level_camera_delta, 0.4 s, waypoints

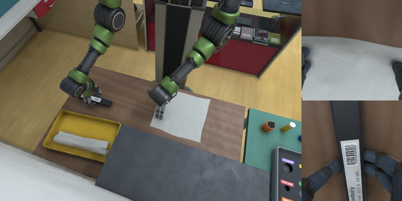R -341 882 500, 0 100 0, -31 0 -95, 31, tips 0 -24 144, 12 25 146, -12 25 146. L 48 887 455, 0 100 0, 34 0 94, 126, tips 0 74 145, 12 -73 147, -12 -73 147. Base. Camera 902, -2 88 48, 100 2 0

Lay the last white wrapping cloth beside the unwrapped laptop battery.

R500500499500500501485t500514495i500488497m500487496 L460500530500500500499t500500500i500501501m500502500 B500500500
